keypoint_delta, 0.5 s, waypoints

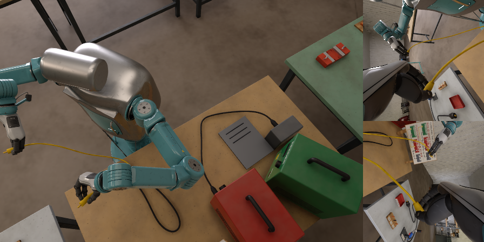R -629 925 316, -41 80 -45, 62 -12 -78, 12, tips 16 34 124, 21 61 125, 5 59 125. L -333 918 136, -36 76 -54, 79 -5 -61, 12, tips 15 -32 125, 21 -59 126, 4 -58 126. Base. Camera 1334, -1 91 41, 100 1 0

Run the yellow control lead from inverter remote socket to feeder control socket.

R409436553501483470492489493t502517494i499488496m500496498 L472426532522487482535484457t502482494i499512496m500506497 B500500500
